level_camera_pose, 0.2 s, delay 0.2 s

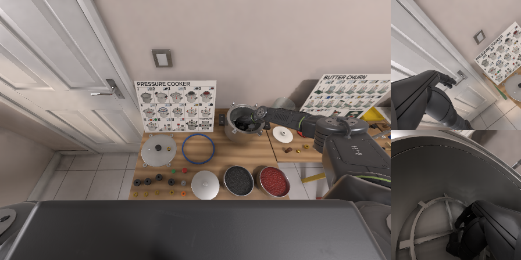R 271 679 429, 0 98 -22, -60 17 78, 5, tips 14 26 90, 15 49 91, 5 38 53, -8 36 47, -18 35 43. L -442 151 182, 0 100 0, 0 0 -100, 81, tips 13 11 103, 20 -89 104, 5 -90 105, -9 -33 56, -18 -32 51. Base. Head 0 58. Camera 695, 0 85 53, 100 0 0
R568670357500598478440517578005t500500500i500500500m500500500r500500500l500500500 L389538295500600500500500400081t500500500i500500500m500500500r500500500l500500500 B500500500 E500500

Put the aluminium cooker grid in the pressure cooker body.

R568672357500598478440517578005t500499500
